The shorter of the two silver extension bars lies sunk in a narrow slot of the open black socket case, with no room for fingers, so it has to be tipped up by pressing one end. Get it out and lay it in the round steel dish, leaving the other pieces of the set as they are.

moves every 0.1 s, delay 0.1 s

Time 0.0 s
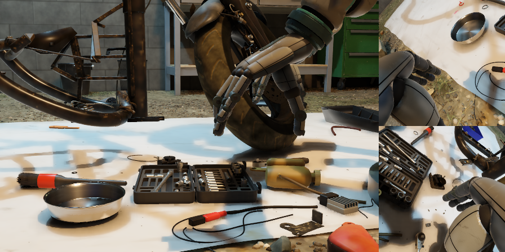C510 R558527516500600500400500509093t515490622i521603619m504605623r487605619l472601598e637414512 L525525398501600500600499492093t515510622i521397619m504395623r487394619l472398598e582424450

hold
Rt507504501i500503499m500501500
Rt534523501i501509496m500510498r500504498
Rt556553489i503523487m500522492r498514493l497504497
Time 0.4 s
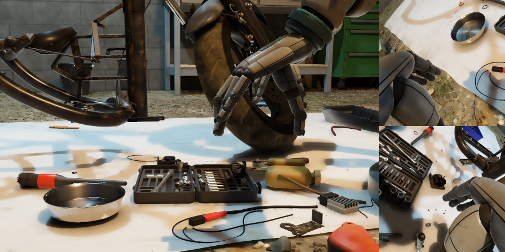C510 R558527516500600500400500509093t516491622i521604619m504605623r487605619l472601598e637414512 L525525398501600500600499492093t515510622i521397619m504395623r487394619l472398598e582424450

Rt552579469i505530479m500531485r497523486l494509493
Rt516587455i504526478m501530481r496529478l491515487
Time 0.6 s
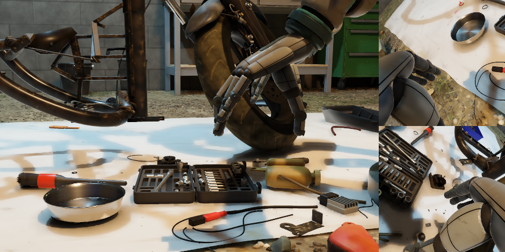C510 R558527516500600500400500509089t548510623i522613615m504615621r487610617l471602598e637414512 L525525398501600500600499492093t515510622i521397619m504395623r487394619l472398598e582424450

Rt488565461i503515485m501520485r497520483l491515485
Rt481534479i501503497m500511491l495506493
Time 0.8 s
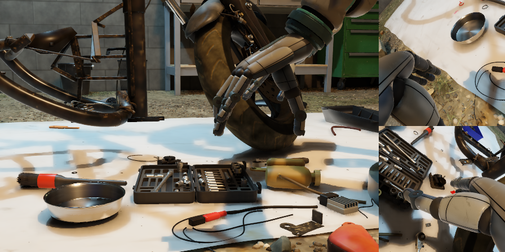C510 R558527516500600500400500509054t580566597i526634600m504636609r485628606l466611592e637414512 L525525398501600500600499492093t515510622i521397619m504395623r487394619l472398598e582424450

Rt488512494i500498503m500504497r499505494l498502498
Rt495498506i501492508m500478516r500493506l500498502
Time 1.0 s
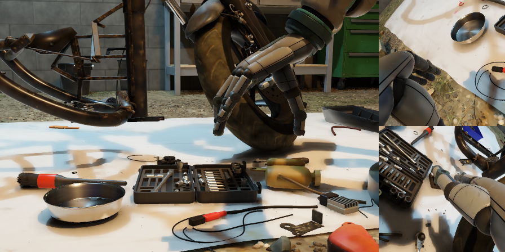C510 R558527516500600500400500509029t564598577i527639594m505645602r483638597l461618584e637414512 L525525398501600500600499492093t515510622i521397619m504395623r487394619l472398598e582424450

Rt490489514i502487512m500424520r502451523l502478515
Rt481483516i502479516m501392487r506404506l511438515
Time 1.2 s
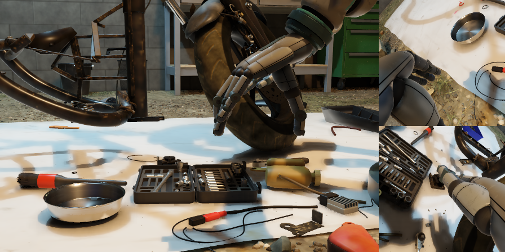C510 R558527516500600500400500509024t560600578i527635598m504643605r483638596l461617585e637414512 L525525398501600500600499492093t515510622i521397619m504395623r487394619l472398598e582424450

Rt476483512i502483511m501409457r508403473l517420490
Rt481490504i501488507m501455458r501435455l516435469
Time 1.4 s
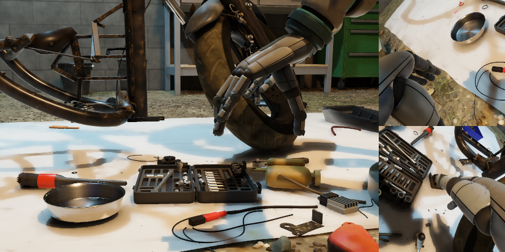C510 R558527516500600500400500509000t551590590i528625607m504575622r490591618l465594600e637414512 L525525398501600500600499492093t515510622i521397619m504395623r487394619l472398598e582424450

Rt490494501i500492504r500476467l511470467
Rm500497491r502495487l506493484
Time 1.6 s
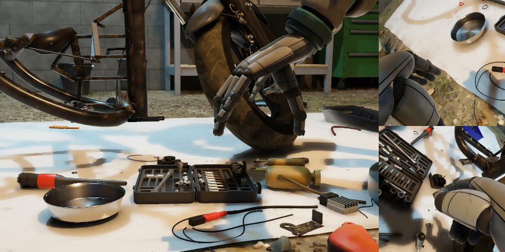C510 R558527516500600500400500509000t535582594i529615613m505531584r489532587l475537585e637414512 L525525398501600500600499492093t515510622i521397619m504395623r487394619l472398598e582424450

Rt500497502m500498493r501499497
Rt501498501r501499497l501499497 Lm500501500
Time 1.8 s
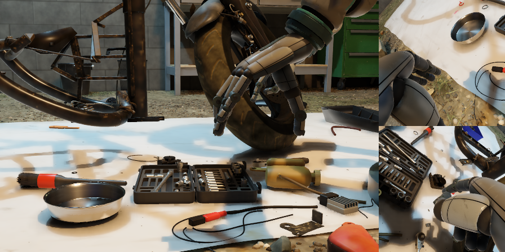C510 R558527516500600500400500509000t532580594i529611615m505530579r491527575l480530570e637414512 L525525398501600500600499492093t515510622i521397619m504395623r487394619l472398598e582424450

Rt500499500r500499497l502500497 Li498500500m500515501r500508502l500502501
Rr500499497 Li496500500m500539494r500536501l501519507
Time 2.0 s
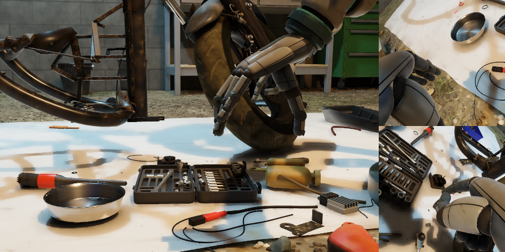C510 R558527516500600500400500509000t533579595i529610616m505529575r491527574l480530569e637414512 L525525398501600500600499492093t515510622i521397619m504395623r487394619l472398598e582424450

Rr500499497l501500497 Li495500500m501558477r501558485l504543503
Rr500500497 Lm502552466r503561465l508561482
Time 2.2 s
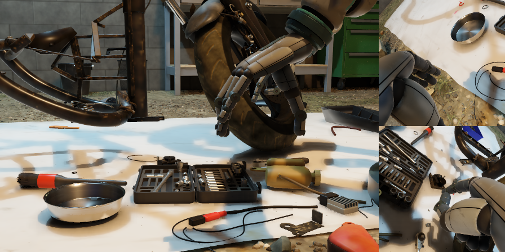C510 R558527516500600500400500509000t532578595i529610616m505529574r492526572l481530567e637414512 L525525398501600500600499492091t515510622i519397619m504411623r487406622l472403601e582424450

Lm502530470r504539462l509549468
Rl501499499 Li499500500r503517472l506526473
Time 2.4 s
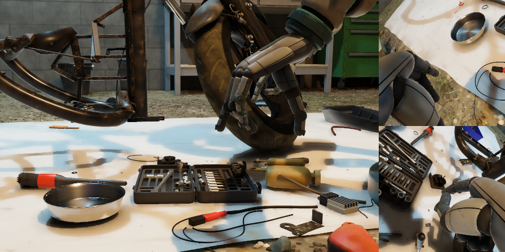C510 R558527516500600500400500509000t532578594i529610616m505529574r492526570l481529565e637414512 L525525398501600500600499492071t515510622i517397619m505452605r488452608l475441602e582424450

Rr500500499 Lm501503493r501503489l503508484
Lt500499500i500501500r500501494l502502493
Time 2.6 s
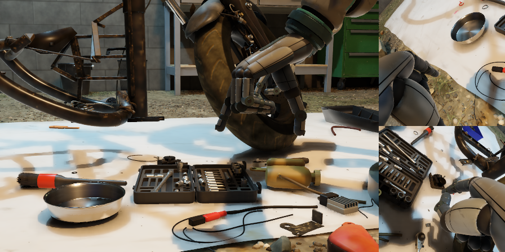C510 R558527516500600500400500509000t532578594i529610616m505529574r492526569l481529565e637414512 L525525398501600500600499492065t515510622i516397619m506463589r491467585l480466578e582424450

R498500499l501500500 L500500506t500488500i499511503r500501496e504497499
R495500497499500499500 L500500515502499499500e510492498
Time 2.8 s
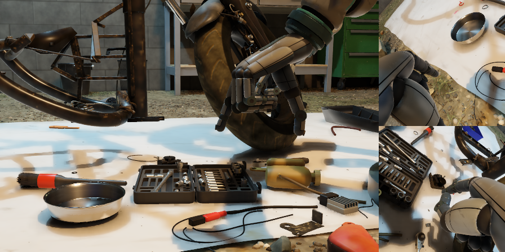C510 R558527516500600500400500509000t532578594i529610616m505529574r492526569l481528564e637414512 L525525398501600500600499492065t515510622i516397619m506463587r491468581l481468573e582424450

R490502495497499497500 L499501527504498498500t500489500e517487496
R485504493496499496500 L499503539504498497500t500492496i500506499e522482492
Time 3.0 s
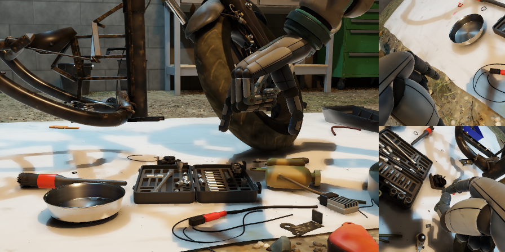C510 R557527516501600500400501509000t532578594i529610616m505529574r492526569l481528564e637414512 L525525401501600501600499492052t515501622i515405621m507464587r491468579l482468571e584422450

R484507493496499496500 L499504547505498496500t500489487i500510490e522481488
R485510493497499496500 L499505548506498496500t500490487i501513484e517486490
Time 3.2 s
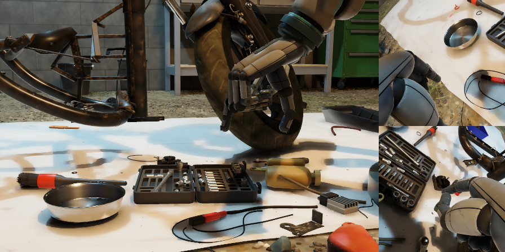C510 R553528514504600497400504508000t532578594i529610616m505529574r492526569l481528564e635416515 L525526410503600504600497494045t515496621i515408622m507464587r491469578l482468571e589419448

R486512493496499496500 L499507548506498496500t501490488i502511485e511490491
R487513494496498497500 L499509548506498497500t502488492i502510491e505495495
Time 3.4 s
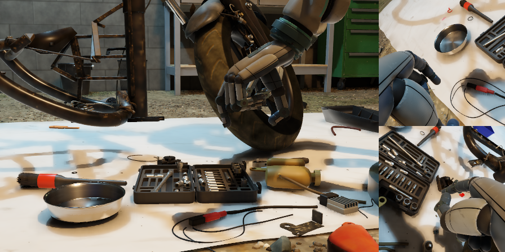C510 R550530512507600494401508507000t532578594i529610616m505529574r492526569l481528564e631419516 L525527421506599509600494495033t515488612i515417614m507464587r491469578l482468571e593415446

R488515495496498497500 L499511547506497497500t502489495i502510497e499497495
R489517496496499496500 L499514546506498496500t501489497i501512499
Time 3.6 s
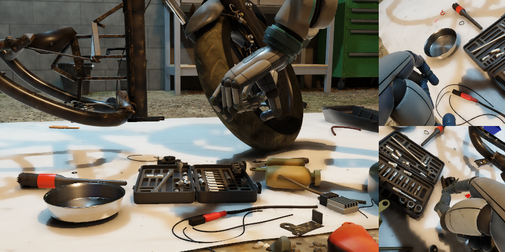C510 R547533511510599491401511505000t532578594i529610616m505529574r492526569l481528564e628423519 L525529431508599513600492497024t516482607i516423606m507464587r491469578l482468571e594414445

R490517496496499496500 L499516545506498496500t500492500i501506500
R491518496496499496500 L499519545505498496500t500493498i501506498m500501498r500501498l501500498e489509507
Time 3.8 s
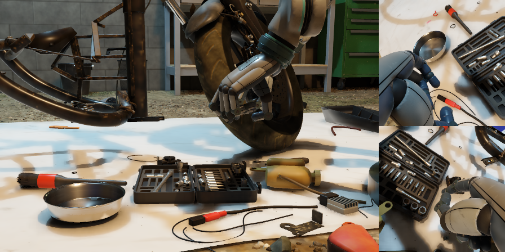C510 R545537510514598488401514504000t532578594i529610616m505529574r492526569l481528564e625427522 L525532442511598517599489498013t517475604i517430605m507464587r491469578l482468571e593414445

R492518497496499496500 L499522544506498497500t500500499i500504500m499500500r500500499l501500500e486512510
R493519498496499496500 L499524542506497497500t500501500i500504500e486517515
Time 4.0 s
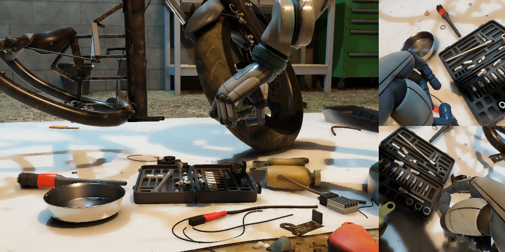C510 R543541509517597485402518503000t532578594i529610616m505529574r492526569l481528564e622431524 L525536452514597521599486499007t517471604i518433605m507464586r491469578l482468570e591417447

R494519498496499497500 L499527540506498497500t500500501m500499501e484520516
R495519498496499497500 L500530538506498497500t500497501e483523517
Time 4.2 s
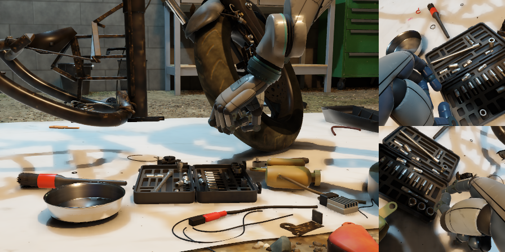C510 R542545508520596482402521501000t532578594i529610616m505529574r492526569l481528564e619436527 L525541461516595525599484501006t517471603i518436605m506464586r491469578l482468570e588420450

R495518498497499496500 L500531534505498497500t501496499i501505498e484525517
R495517498497499496500 L500530529505498497500t501488494i502513493m500501496r500501496l501500497e485525514
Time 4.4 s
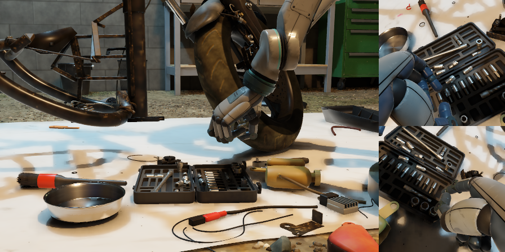C510 R540549507523595480403523500000t532578594i529610616m505529574r492526569l481528564e617441529 L525547470518594530598481502005t517470604i518437605m506464586r491469578l482468570e584425453

R496513499497499498500 L499524521504498498500t500499500i500499500m500500501r500500499l500499501e488521511
R498509500498499499500 L500518514503499499500m500500501r500500501
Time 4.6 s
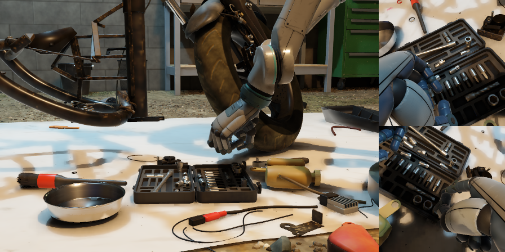C510 R539552507526594478404526498000t532578594i529610616m505529574r492526569l481528564e615445530 L525554476520592533598478502000t518466603i519442603m506464586r491469578l482468570e580430456

R499504500499500499500 L500510508r500500502
hold
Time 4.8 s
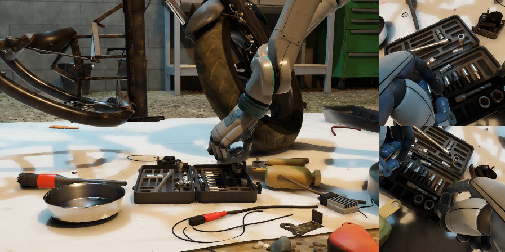C510 R539554507527593476404527497000t532578594i529610616m505529574r492526569l481528564e615448531 L525558480520591535597477503000t518465603i519440603m506464586r491469578l482468570e578434458

R500501500
Lr500500499
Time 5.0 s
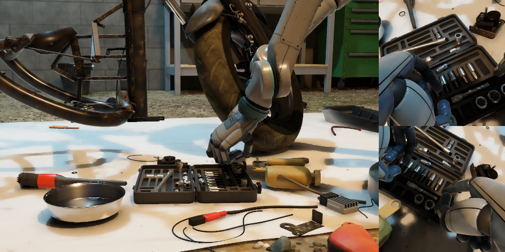C510 R539555507528593476404528497000t532578594i529610616m505529574r492526569l481528564e614448531 L525559481520591536597477503002t518467604i518437604m506464587r491469579l482467571e578435459

hold
R500502500e500502500 L500502500e499502498
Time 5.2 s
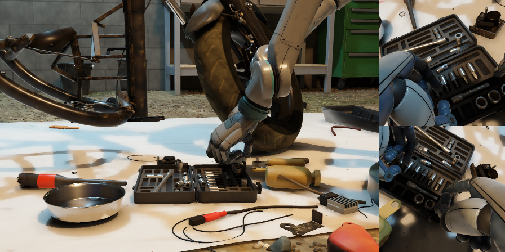C510 R539555507528593476404528497000t532578594i529610616m505529574r492526569l481528564e614448531 L525559481520591536597478503002t518467604i518437604m506464587r491469579l482467571e578435459

R500508500e500508500 L500508500e499508498
R500513500e500513500 L500514500e500514499
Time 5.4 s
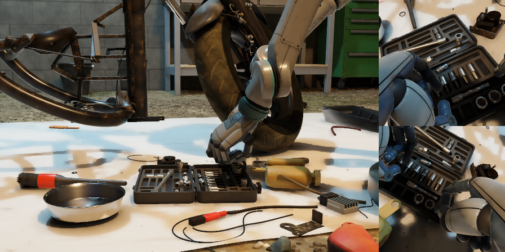C510 R539555507528593476404528497000t532578594i529610616m505529574r492526569l481528564e614449531 L525559481520591536597478503002t518467604i518437604m506464587r491469578l482467571e578435459

R500513500e501513500 L500514500e500513500
R500507500 L500507500e500507499
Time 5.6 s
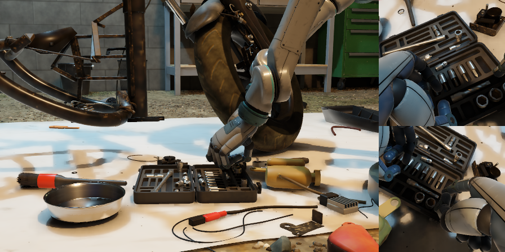C510 R539558507528593476404528497000t532578594i529610616m505529574r492526569l481528564e614452531 L525563481520591536597478503002t518467604i518437604m506464587r491469578l482467571e578438459

Le500502500
hold
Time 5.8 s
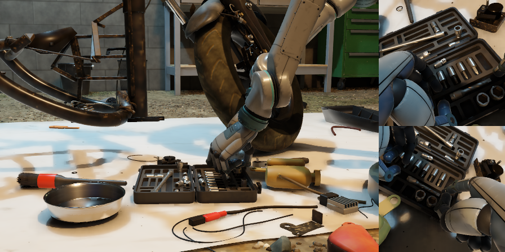C510 R539560507528593476404528497000t532578594i529610616m505529574r492526569l481528564e614454531 L525564481520591536597478503002t518467604i518437604m506464587r491469578l482467571e578440458

hold
hold
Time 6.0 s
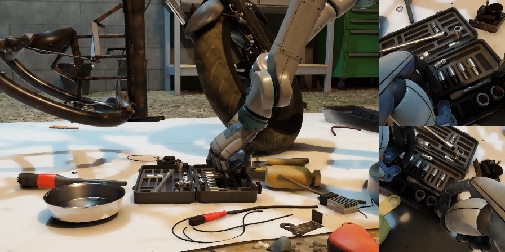C510 R539560507528593476404528497000t532578594i529610616m505529574r492526569l481528564e614454531 L525564481520591536597478503002t518467604i518437604m506464587r491469578l482467571e578440458

hold
R500504497
R499509493
